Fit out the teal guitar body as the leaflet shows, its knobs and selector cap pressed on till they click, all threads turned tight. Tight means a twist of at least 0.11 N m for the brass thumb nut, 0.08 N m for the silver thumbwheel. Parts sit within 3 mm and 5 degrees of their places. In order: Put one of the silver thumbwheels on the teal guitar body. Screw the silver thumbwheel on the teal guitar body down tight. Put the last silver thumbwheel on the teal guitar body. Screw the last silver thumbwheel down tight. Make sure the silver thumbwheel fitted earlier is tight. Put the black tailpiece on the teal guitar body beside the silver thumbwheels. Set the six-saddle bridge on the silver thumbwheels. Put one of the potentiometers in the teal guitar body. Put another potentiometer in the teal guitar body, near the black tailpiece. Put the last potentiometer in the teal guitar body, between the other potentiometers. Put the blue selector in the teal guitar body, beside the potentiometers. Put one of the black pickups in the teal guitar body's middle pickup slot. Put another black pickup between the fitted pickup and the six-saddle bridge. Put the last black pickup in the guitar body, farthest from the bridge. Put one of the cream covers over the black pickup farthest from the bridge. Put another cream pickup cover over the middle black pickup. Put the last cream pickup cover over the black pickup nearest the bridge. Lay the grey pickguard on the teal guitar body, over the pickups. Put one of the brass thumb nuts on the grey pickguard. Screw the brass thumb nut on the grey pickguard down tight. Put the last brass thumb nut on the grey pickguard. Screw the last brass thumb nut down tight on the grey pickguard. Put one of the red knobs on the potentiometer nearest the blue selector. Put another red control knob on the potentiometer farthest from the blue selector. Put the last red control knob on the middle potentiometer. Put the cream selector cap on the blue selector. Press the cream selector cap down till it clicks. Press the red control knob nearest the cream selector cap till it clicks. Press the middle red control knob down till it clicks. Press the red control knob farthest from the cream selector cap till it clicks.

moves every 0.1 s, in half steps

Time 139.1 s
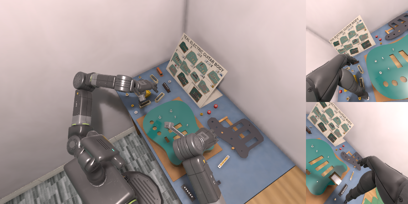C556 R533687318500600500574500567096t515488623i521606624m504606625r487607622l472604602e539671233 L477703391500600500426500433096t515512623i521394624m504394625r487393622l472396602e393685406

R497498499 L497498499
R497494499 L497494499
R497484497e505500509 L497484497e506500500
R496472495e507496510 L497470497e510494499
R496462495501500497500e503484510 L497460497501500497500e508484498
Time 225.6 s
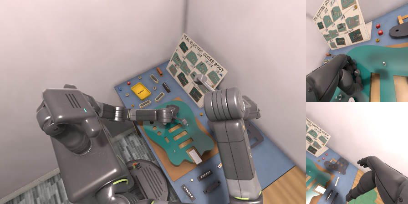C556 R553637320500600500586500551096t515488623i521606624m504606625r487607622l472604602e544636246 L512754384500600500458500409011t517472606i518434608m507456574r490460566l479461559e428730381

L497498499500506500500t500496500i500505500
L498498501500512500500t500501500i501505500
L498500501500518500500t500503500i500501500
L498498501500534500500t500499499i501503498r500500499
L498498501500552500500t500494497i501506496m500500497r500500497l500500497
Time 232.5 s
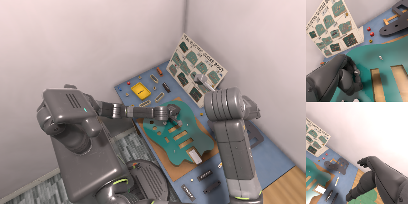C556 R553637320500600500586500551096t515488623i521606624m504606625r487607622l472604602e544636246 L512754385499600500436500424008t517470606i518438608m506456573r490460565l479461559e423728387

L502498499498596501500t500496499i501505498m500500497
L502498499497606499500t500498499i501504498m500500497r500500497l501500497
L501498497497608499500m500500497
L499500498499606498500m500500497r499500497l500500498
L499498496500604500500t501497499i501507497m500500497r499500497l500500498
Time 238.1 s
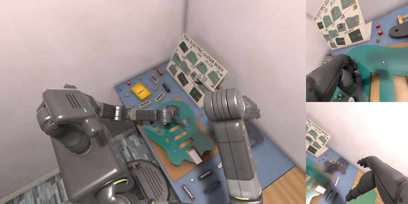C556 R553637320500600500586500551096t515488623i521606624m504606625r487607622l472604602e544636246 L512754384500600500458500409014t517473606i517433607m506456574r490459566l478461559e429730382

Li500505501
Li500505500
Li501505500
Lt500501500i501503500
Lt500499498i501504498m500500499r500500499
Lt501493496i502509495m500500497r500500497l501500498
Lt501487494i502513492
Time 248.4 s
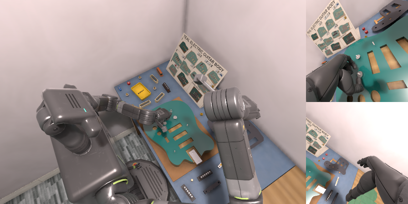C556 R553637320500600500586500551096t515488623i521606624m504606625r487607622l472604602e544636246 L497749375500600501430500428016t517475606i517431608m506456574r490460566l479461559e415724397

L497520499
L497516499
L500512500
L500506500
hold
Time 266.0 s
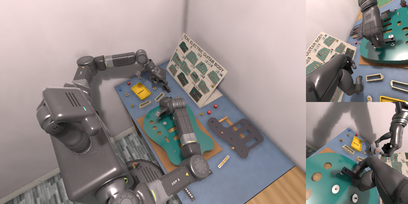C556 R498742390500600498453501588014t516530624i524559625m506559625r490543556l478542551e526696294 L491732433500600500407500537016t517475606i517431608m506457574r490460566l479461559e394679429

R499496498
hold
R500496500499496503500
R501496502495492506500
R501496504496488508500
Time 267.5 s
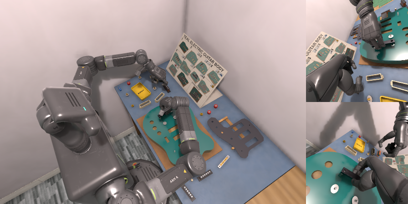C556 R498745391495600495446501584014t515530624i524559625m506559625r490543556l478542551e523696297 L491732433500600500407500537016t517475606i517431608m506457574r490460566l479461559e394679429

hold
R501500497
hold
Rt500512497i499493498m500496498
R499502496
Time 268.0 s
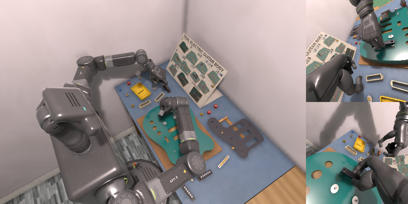C556 R498745391495600495446502584014t516531624i524559626m507559625r490543556l478542551e523696297 L491732433500600500407500537016t517475606i517431608m506457574r490460566l479461559e394679429

R499506496
R499510498
R499510498
R501508497
R501510497
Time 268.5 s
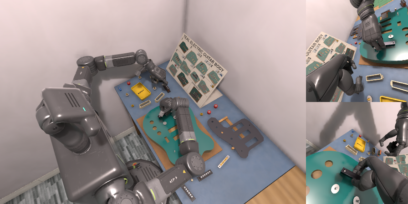C556 R498747391494600495446501584013t516531624i524559626m507559625r490543556l478542551e522697297 L491732433500600500407500537016t517475606i517431608m506457574r490460566l479461559e395679429

hold
R499508496
R499506496
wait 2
R499502498
R499500498
hold
R501500496500502500500
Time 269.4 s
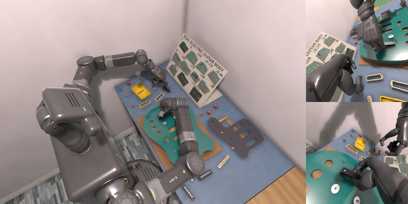C556 R498748391494600495446502584014t515531624i524559626m507559625r490543556l478542551e522697298 L491732433500600500407500537016t517475606i517431608m506457574r490460566l479461559e395679429

R501500496500504500500
R501500496500504500500
R501500496500504500500
hold
hold
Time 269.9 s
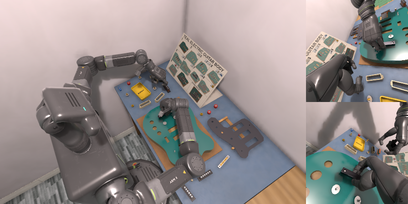C556 R498748391494600495449501586014t515531624i524559626m507560625r490543556l478542551e522698297 L491732433500600500407500537016t517475606i517431608m506457574r490460566l479461559e394679429

R499500496502496499500
R499500498502494499500
R499500498500494500500
hold
R497500499500496500500e501492508
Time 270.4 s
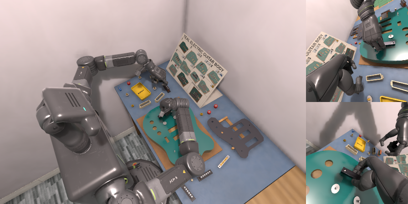C556 R498748391494600495446501584014t515531624i524559626m507559625r490543556l478542551e522698297 L491732433500600500407500537016t517475606i517431608m506457574r490460566l479461559e394679429

R497500499500494500500e502488508
Re502488508
R497500499500496500500
Re502488508
R499500498
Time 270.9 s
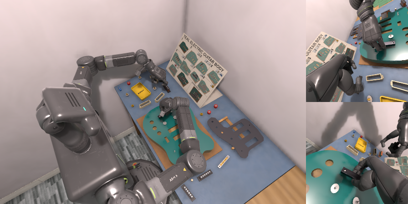C556 R498748391494600495443501582014t515530624i524559626m507559625r490543556l478542551e523695299 L491732433500600500407500537016t517475606i517431608m506457574r490460566l479461559e394679429

R501500496500502500500
R501500496500506500500
hold
R501502496
R501504496500502500500
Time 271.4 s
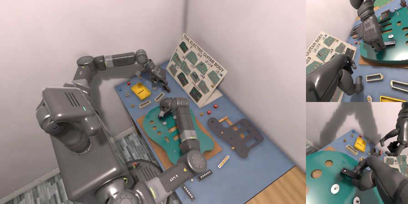C556 R498748391494600495445501584014t515531624i524559626m507559625r490543556l478542551e524694298 L491732433500600500407500537016t517475606i517431608m506457574r490460566l479461559e394679429

hold
R501506496
hold
R501506496
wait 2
R501502496
R501498496
R501490496
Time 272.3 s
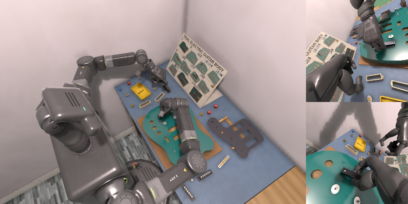C556 R498748391494600494446501584014t515531624i524559626m507560625r490543556l478542551e524694298 L491732433500600500407500537016t517475606i517431608m506457574r490460566l479461559e395679429

R501484496
R499478498
R497472499502500499500
R497474497
R499480496
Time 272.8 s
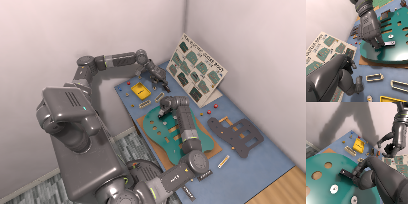C556 R498743391494600495446501584000t515540622i523553624m507556624r490543556l478542551e525693297 L491732433500600500407500537016t517475606i517431608m506457574r490460566l479461559e394679429

Rt500502499l500500501
Rt500501500i500498500m500498500
Rt500494503i501502502m500501502r500497510l501497509 L499498498
Rt500497503i501500502m500498502
Rt500499502i501498501m500497501
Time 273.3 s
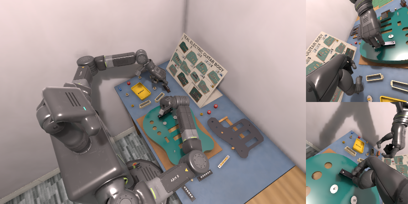C556 R498743391494600495446501584002t515537624i524553626m506555625r490540565l479539559e525692297 L491732433500600500407500537016t517475606i517431608m506457574r490460566l479461559e394679429

Rt500504500m500495500
R499494498498500507500t500506500
R499494498495498512500t500502500m500499500
Rt500506498i499497499m500498499r500500499l500500499
Rt501510496i498494498m499495498r500500497l500500497
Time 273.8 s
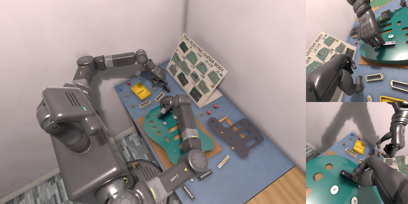C556 R498742391489599493445500584000t515541624i524550625m507551625r490540565l479539559e525693298 L491732433500600500407500537016t517475606i517431608m506457574r490460566l479461559e394679429

Rt501512496m499494497r500500498l501500498
R499496498t501506498i499498499m500498499
R501492497t500493500i502511501m500510500r500500501l500500501
R504492499501502497500t500482501i501518501m500520501r500500502l500500502
R506492500505502494500t500479500i500520500m500521500r500500502
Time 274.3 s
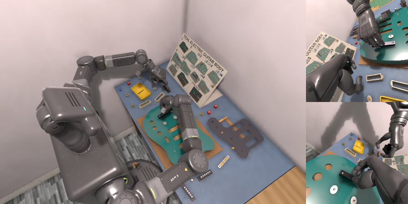C556 R499741391490599493446500584015t515533624i525562626m506563625r490540565l479539559e525692298 L491732433500600500407500537016t517475606i517431608m506457574r490460566l479461559e394679429

R509494501505502494500t500484500i499514499
R511494503504504492500m500506500
R514496504506504492500
R514496504508504491500
R511498501506502492500
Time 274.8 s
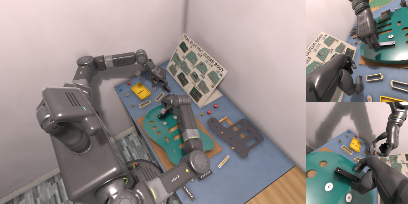C556 R502741393497600499449500586036t515521624i524572625m506573625r490540566l479539559e526691297 L491732433500600500407500537016t517475606i517431608m506457574r490460566l479461559e394679429

R508498499503502495500
R504498501501502497500
hold
hold
hold
R501502496502504499500
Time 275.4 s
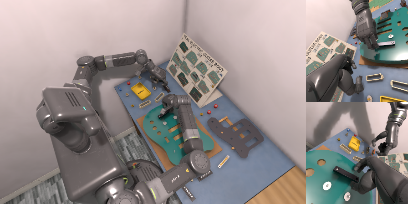C556 R503741394499600499450500586036t515521624i524572625m506573625r490540566l479539559e526691297 L491732433500600500407500537016t517475606i517431608m506457574r490460566l479461559e394679429

R503510495502506499500
R503514495499508498500
R503514497499510498500
R503510495502508499500
R502508493502506499500
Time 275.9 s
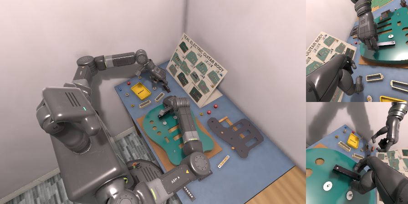C556 R504744393500600500456500590036t515521624i524572625m506573625r490540566l479539559e526693295 L491732433500600500407500537016t517475606i517431608m506457574r490460566l479461559e394679429

R502504493
R503502495
R503500495
hold
R501498496
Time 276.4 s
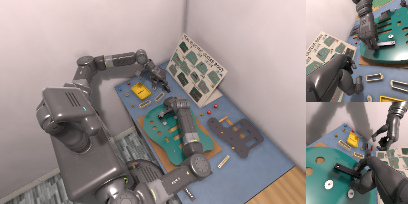C556 R505746392500600500457500590036t515521624i524572625m506573625r490540566l479539559e527694294 L491732433500600500407500537016t517475606i517431608m506457574r490460566l479461559e394679429

R500500494
R500500494
hold
R501498496
R503498495
